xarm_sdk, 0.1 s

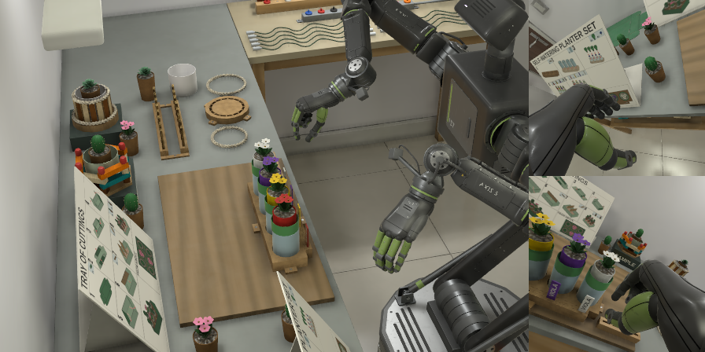R 480 -114 180, 33 15 -93, 95 -6 32, 5, tips 15 32 124, 16 62 125, 6 44 74, -10 40 66, -21 39 60. L 410 401 205, 1 0 -100, -86 -50 0, 66, tips 15 -6 125, 21 -87 126, 4 -88 126, -12 -88 122, -27 -89 109. Base. Camera 873 1548 1301, -14 -80 -59, -98 20 -4
right.set_servo_cartesian([480.2, -114.2, 180.1, 161.1, -9.4, 89.4])
right.set_gripper_position(46)
right.move_thumb(14.8, 32.4, 124.3)
right.move_index(15.7, 61.6, 125.2)
right.move_middle(6.1, 43.7, 74.0)
right.move_ring(-9.7, 39.9, 65.9)
right.move_little(-21.0, 39.4, 59.6)
left.set_servo_cartesian([409.6, 401.4, 204.5, -179.7, -0.1, -59.8])
left.set_gripper_position(588)
left.move_thumb(15.3, -6.0, 124.5)
left.move_index(21.2, -87.2, 125.8)
left.move_middle(3.6, -87.7, 125.8)
left.move_ring(-12.4, -88.0, 122.0)
left.move_little(-27.4, -89.3, 109.2)
base.move(0.0, 0.0, 0.0)

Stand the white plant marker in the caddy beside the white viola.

right.set_servo_cartesian([462.7, -131.4, 206.0, 162.4, -2.3, 89.2])
right.set_gripper_position(42)
right.move_thumb(14.7, 32.5, 124.3)
right.move_index(15.1, 62.0, 125.1)
right.move_middle(5.8, 43.2, 73.6)
right.move_ring(-9.7, 40.0, 66.2)
right.move_little(-21.6, 39.3, 58.8)
left.set_servo_cartesian([409.6, 401.2, 204.5, -179.7, -0.1, -59.8])
left.move_thumb(15.3, -5.2, 124.5)
left.move_index(21.2, -87.1, 125.8)
left.move_middle(3.6, -87.8, 125.8)
left.move_ring(-12.4, -88.2, 122.0)
left.move_little(-27.3, -89.3, 109.2)
